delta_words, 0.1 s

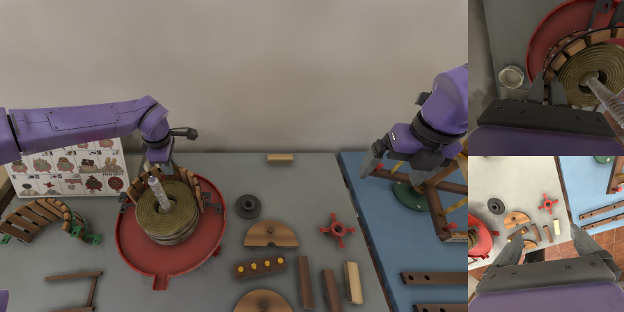R 329 398 262, 0 100 0, 98 0 -17, 94. L -194 557 390, 0 100 1, -1 1 -100, 15. Base. Head 0 52. Camera 760, 0 79 62, 100 0 0

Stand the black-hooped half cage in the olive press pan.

R near 1 L right 1 down 3 near 10 tipaway 0 close 15 B500500500 E500499
